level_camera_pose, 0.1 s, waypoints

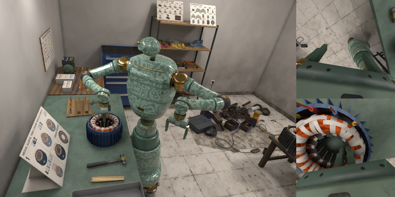R -231 849 1133, 1 100 0, -24 0 97, 10. L 251 732 900, 0 100 1, -87 -1 49, 110. Base. Camera 1772, 6 49 87, 99 -11 0
R442712533501600500476500597010 L563683475500600501413499549110 B500500500

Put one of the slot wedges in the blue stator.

R442706533500600501475499597010 L563683475500600501413500549110
